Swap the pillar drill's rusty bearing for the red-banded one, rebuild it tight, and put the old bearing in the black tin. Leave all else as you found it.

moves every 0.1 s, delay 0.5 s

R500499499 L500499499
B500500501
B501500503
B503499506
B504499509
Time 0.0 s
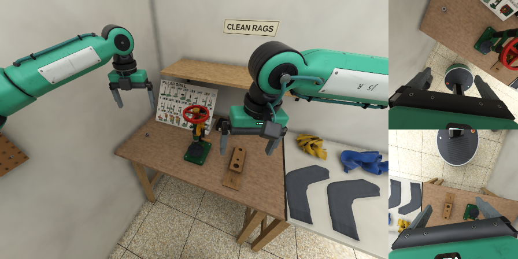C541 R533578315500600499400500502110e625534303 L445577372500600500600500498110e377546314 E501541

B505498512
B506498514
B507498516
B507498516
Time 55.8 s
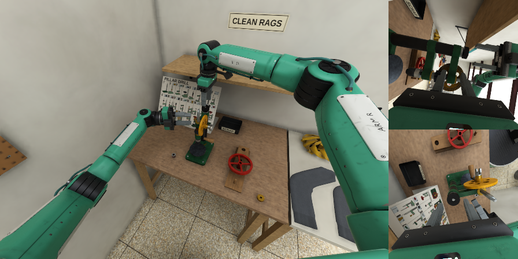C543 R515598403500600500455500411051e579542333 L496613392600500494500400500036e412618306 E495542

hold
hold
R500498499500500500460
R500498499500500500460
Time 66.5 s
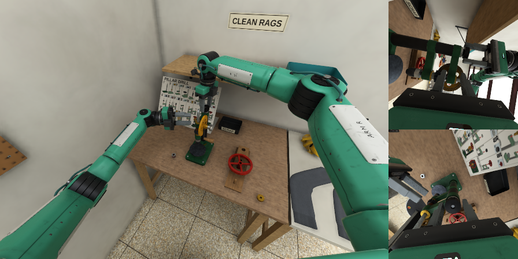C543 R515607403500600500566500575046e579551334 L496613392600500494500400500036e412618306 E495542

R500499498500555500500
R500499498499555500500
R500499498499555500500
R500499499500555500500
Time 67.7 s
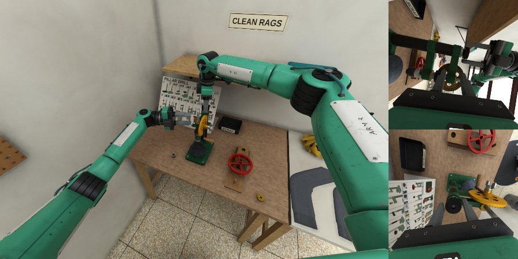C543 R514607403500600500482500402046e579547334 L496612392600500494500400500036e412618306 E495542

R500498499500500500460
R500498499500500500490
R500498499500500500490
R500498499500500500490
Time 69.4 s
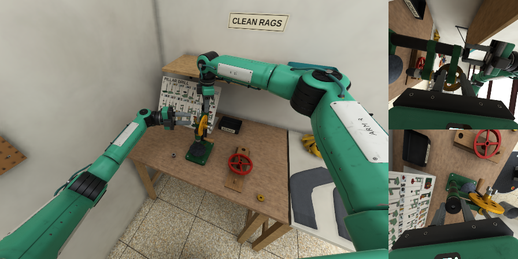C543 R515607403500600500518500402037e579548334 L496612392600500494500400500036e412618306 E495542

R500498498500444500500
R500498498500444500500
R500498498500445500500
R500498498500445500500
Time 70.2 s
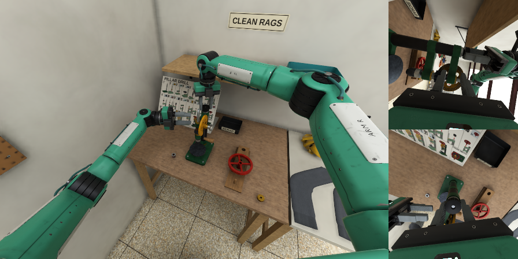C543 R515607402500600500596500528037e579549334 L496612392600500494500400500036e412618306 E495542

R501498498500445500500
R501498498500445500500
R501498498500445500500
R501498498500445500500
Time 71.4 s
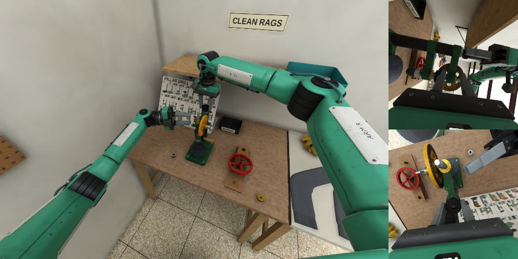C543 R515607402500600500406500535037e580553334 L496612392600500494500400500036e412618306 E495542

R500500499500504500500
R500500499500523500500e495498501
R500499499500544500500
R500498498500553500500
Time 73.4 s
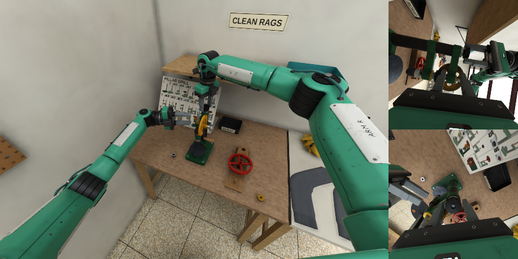C543 R515606402500600499580501560047e579550334 L496612392600500494500400500036e412618306 E495542

R500499499500555500500
R500499499500555500500
R500499498500555500500
R500499498500555500500
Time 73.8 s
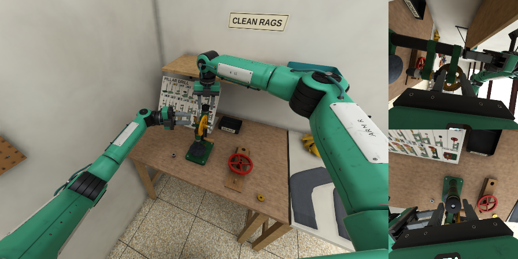C543 R515607402500600500598500481047e579549334 L496612392600500494500400500036e412618306 E495542

R500499498500555500500e494494501
R500499499500555500500
R500498499500551500500
R500499498499532500500
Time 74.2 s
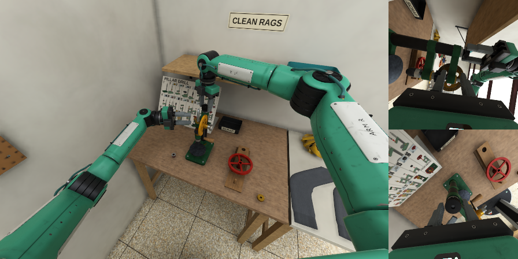C543 R515607403500600500552500415047e579548334 L496612392600500494500400500036e412618306 E495542

R501499499500511500500
hold
R500499499500500500460
R500499498500500500460
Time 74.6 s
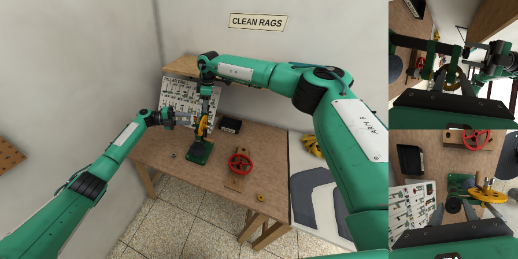C543 R515607403500600500472500404047e579546334 L496612392600500494500400500036e412618306 E495542

R500499498500500500463
hold
hold
hold
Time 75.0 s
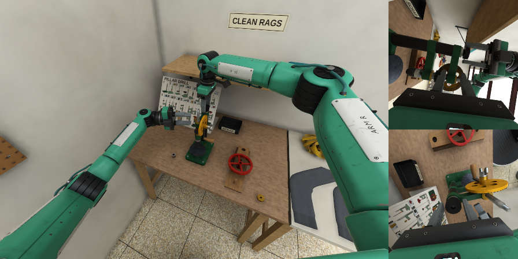C543 R515607403500600500455500411046e579546334 L496612392600500494500400500036e412618306 E495542

R500499498500477500500
R500499498500453500500
R500499498500445500500
R500499498500445500500
R500499498500445500500
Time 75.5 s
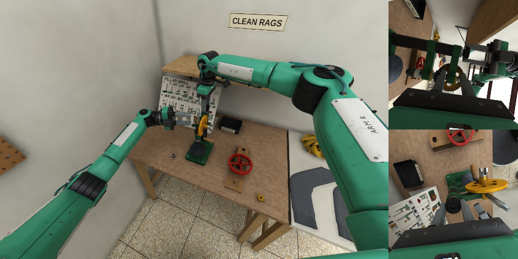C543 R515607402500600500455500411036e579546334 L496612392600500494500400500036e412618306 E495542

R500499498500445500500
R500499498500445500500
R500499498500444500500
R500499498500444500500
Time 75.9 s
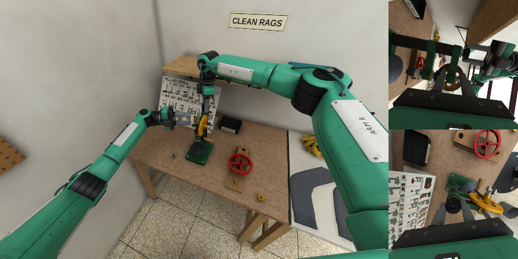C543 R515607402500600500518500402036e579547334 L496612392600500494500400500036e412618306 E495542

R500499498500445500500
R500499498500445501500
R500499498500444501500
R500499498500445501500
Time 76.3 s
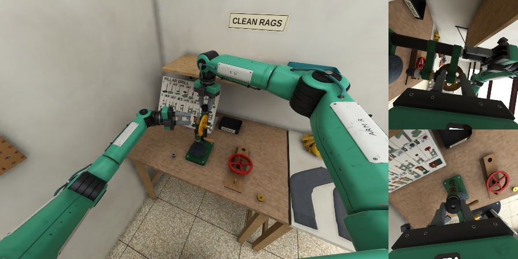C543 R515607402500600500585500447036e579548334 L496612392600500494500400500036e412618306 E495542

R501499498500445501500
R501499498500445501500
R501499498500445501500
R501499498500445501500
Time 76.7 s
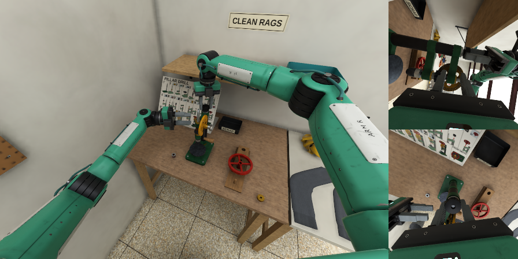C543 R515607403500600500596500528036e579550334 L496612392600500494500400500036e412618306 E495542

R501499498500445500500
R501499498500445500500
R501499498500445500500e497500500
R501499498500445500500
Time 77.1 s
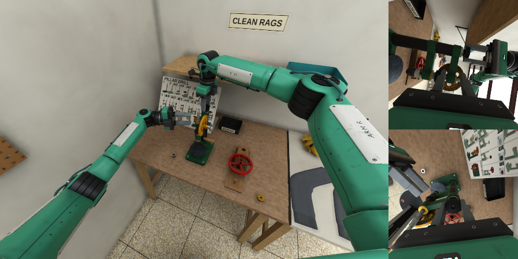C543 R515607402500600500544500590036e579551334 L496612392600500494500400500036e412618306 E495542

R501499498500444500500
R501499498500445500500
R501499498500445500500
R500499499500445500500
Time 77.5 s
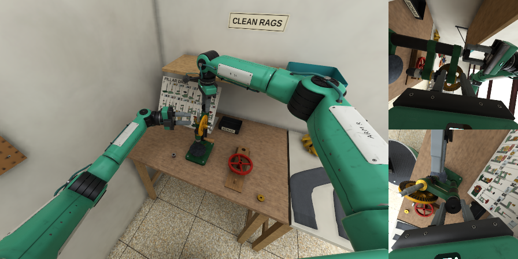C543 R515606402500600500463500593036e580552334 L496612392600500494500400500036e412618306 E495542

R500498499500449500500
R500496498500468500500
R500495498500488500500
R500495499
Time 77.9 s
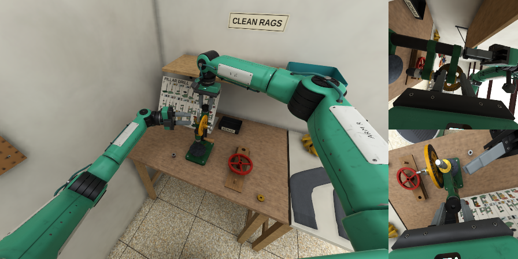C543 R515606402500600500406500535036e580552334 L496612392600500494500400500036e412618306 E495542

hold
hold
hold
R501490498
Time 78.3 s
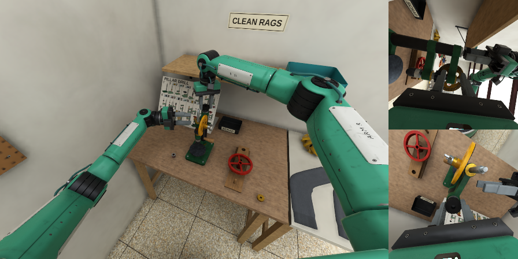C543 R515606402500600500403500476036e579553334 L496612392600500494500400500036e412618306 E495542

R501482497
R505480494500501500500
R511483488500502500500
R522488478500504500500
R533494468500506500500
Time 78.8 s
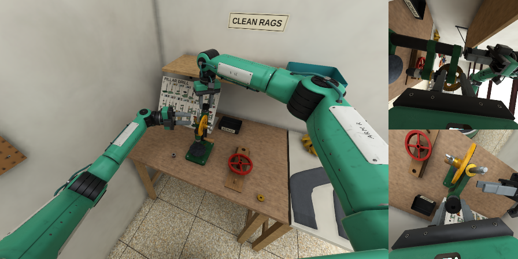C543 R514605403500600500403500476036e579552334 L496612392600500494500400500036e412618306 E495542

R539502463500508500500
R539509462500509500500
R537517463499510500500e544507480
R535523465499512500500
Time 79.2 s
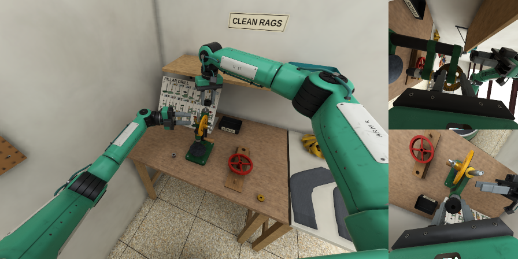C543 R517598400500600500403500477036e583549333 L496612392600500494500400500036e412618306 E495542

R533528466499513500500
R532532468499514500500
R530535470500515500500
R528537471500516500500
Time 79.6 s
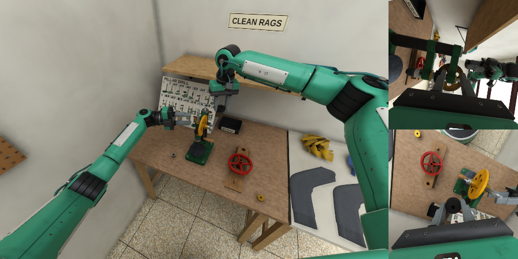C542 R532599386500600501401500488036e604549326 L496612392600500494500400500036e412618306 E495542

R527538472500516500500
R526539473500516500500
R526539474500515500500e519513479
R526539475500514500500e519511478
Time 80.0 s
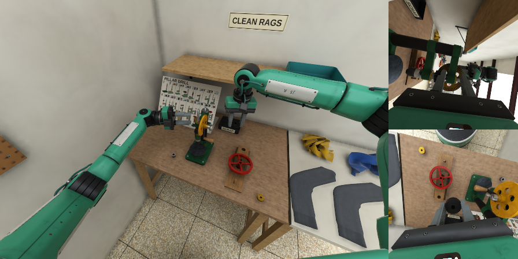C542 R546611371500600500400500507036e622554315 L496612392600500494500400500036e412618306 E495542

R525540475500513500500
R524540475500511500500
R524540475500510500500
R524540475500509500500
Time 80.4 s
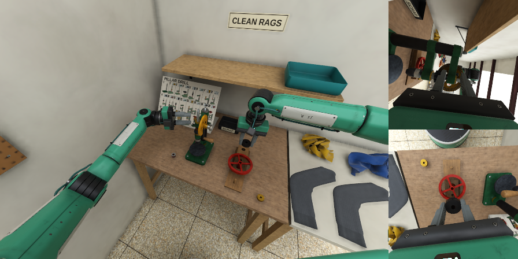C542 R558628359500600500405500531036e634562304 L496612392600500494500400500036e412618306 E495542

R522540476500508500500
R520537480500506499500
R513530487500504499500e502505495
R505522494500502500500
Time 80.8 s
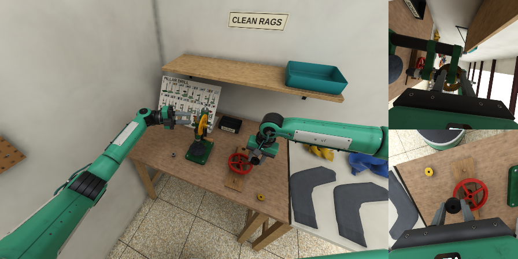C542 R570645348500600500413500549036e642567294 L496611392600500494500400500036e412618306 E495542

R500517498
R499513499
R499506499
hold
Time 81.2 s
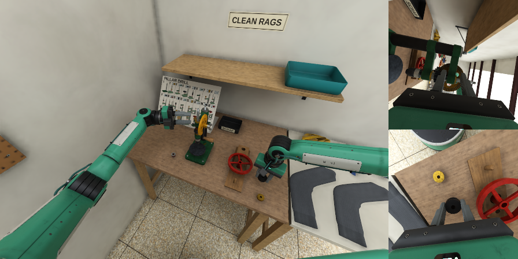C542 R578662339500600500419500559036e647572285 L496611392600500494500400500036e412618307 E495542

hold
hold
R500501499500500500513
hold
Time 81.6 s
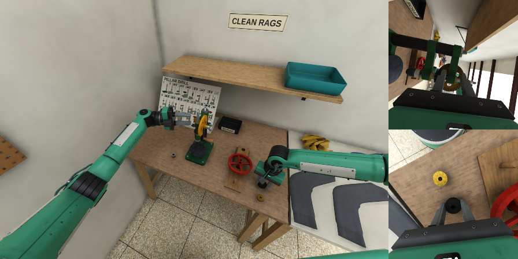C542 R581673337500600500421500561036e646575285 L496613392600500494500400500036e412618306 E495542

hold
R499499499
R499493499
R499485499
R497475500500501500500
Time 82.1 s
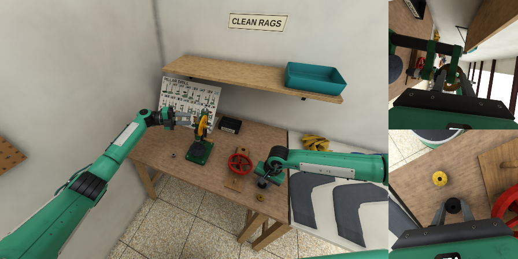C542 R581674337500600500421500561037e646575286 L496613392600500494500400500036e412618307 E495542

R494465504500502500500
R489459509500504500500
R483455514500505500500
R479454518500506500500
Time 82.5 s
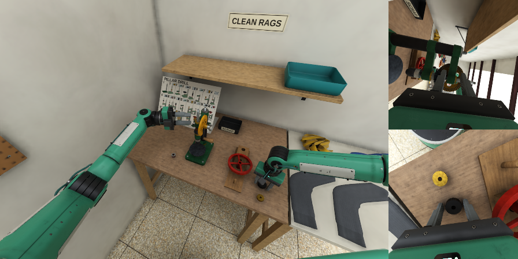C542 R581673337500600500421500561049e646575285 L496613392600500494500400500036e412618306 E495542

R477455520500507500500e487486523
R476456520500508500500e484487525
R476456521500509500500e484488524
R476457521500511500500
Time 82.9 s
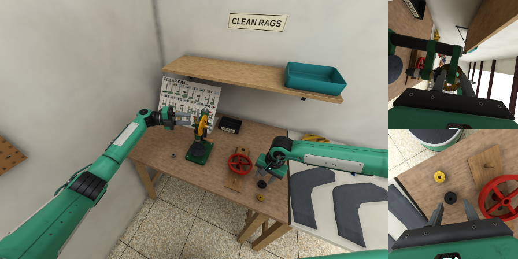C542 R579660339500600500423500563049e647571285 L496613392600500494500400500036e412618307 E495542

R475458522500512500500
R473459523500512500497
R473461524500512500500
R471462526500513500500
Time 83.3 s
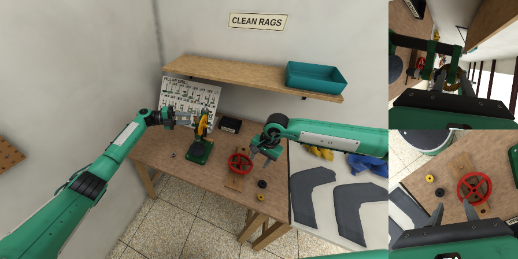C542 R570639348500600500430500571049e643565293 L496612392600500494500400500036e412618306 E495542

R470465527500513500500
R468468528500512500500
R466472530501511500500
R464476532501511500500e458487527
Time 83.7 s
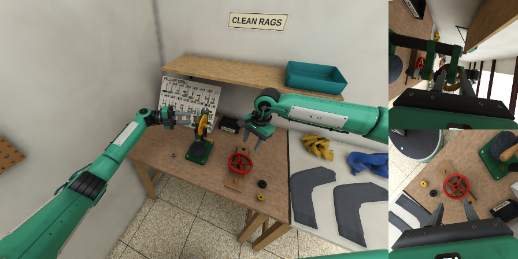C542 R559621359500600500443500582046e635559304 L496612392600500494500400500036e412618306 E495542

R464480532500510500500e454487526
R463484533500509500500
R462489535501507500500
R463495534501506500500
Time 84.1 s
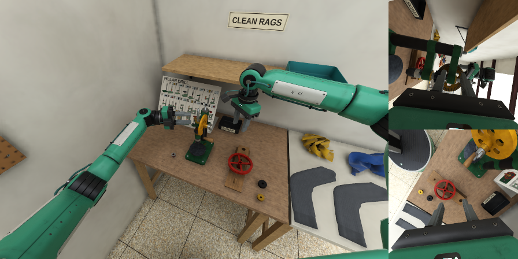C542 R547606371500600499460501592046e622554315 L496612392600500494500400500036e412618306 E495542

R464500533501506500500
R472506526501504500500
R484512515501502500500
R494516506501501500500
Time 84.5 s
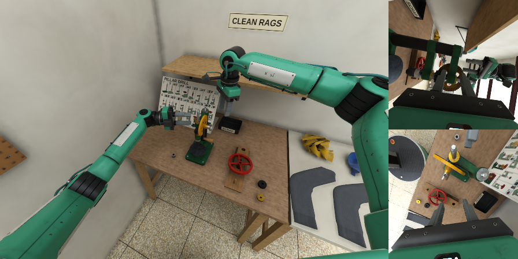C542 R531598386500600499475501597046e603549327 L496612392600500494500400500036e412618306 E495542

R499519501
R501520499
R501518499
R500512499
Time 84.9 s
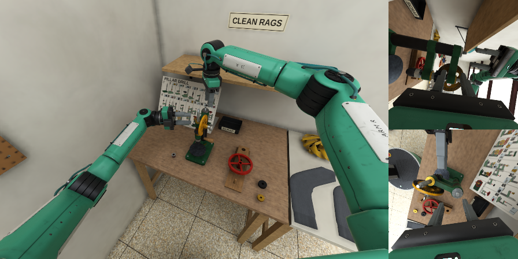C543 R516598400500600499483501599046e582548333 L496612392600500494500400500036e412618306 E495542

hold
hold
R500499498500500500460
R500499499500500500460
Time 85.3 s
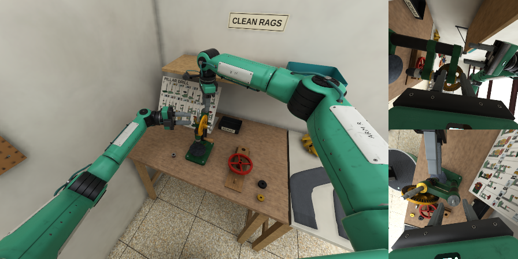C543 R515606402500600500484500599046e579553334 L496612392600500494500400500036e412618306 E495542

R500499499500500500460
hold
hold
R500499498500500500460
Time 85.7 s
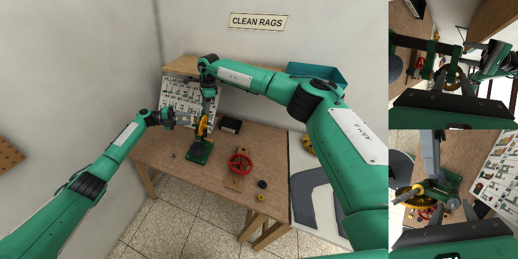C543 R515609402500600500484500599046e580554335 L496612392600500494500400500036e412618306 E495542

R500499498500500500490
R500499499500500500490
R500499499500500500490
hold
hold
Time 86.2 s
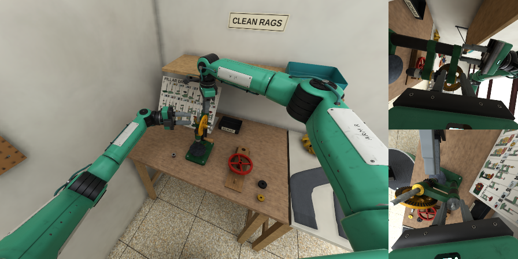C543 R515609402500600500484500599032e580554335 L496612392600500494500400500036e412618306 E495542

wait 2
R500490498 L507498498
R500481498 L513497497
R501473498 L518497497
R502471498 L519498497
R508477494501501500500 L520498497
R518486489500503500500 L518498498
R531492483500504500500 L517499498
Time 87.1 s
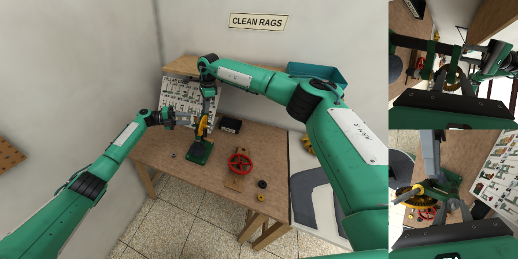C543 R515608402500600500484500599032e580554334 L497612392600500494500400500036e413618306 E495542

R541498477500505500500 L514499498
R546506474500507500500 L508499498
R545513474499509500500 L503498498500500500464
R541521476499510500500
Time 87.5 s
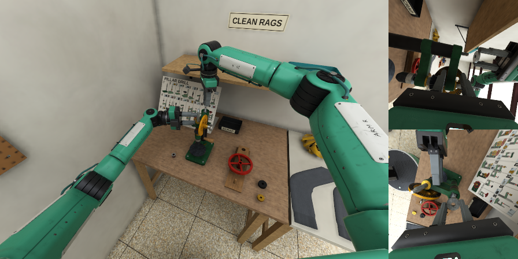C543 R516597402500600500485500599032e581548334 L505612391600500494500400500036e417619307 E495542

R538528478499511500500e538512480
R535532479500512500500 L499497499500500500500
R533535480500513500500
R531537482500514499500
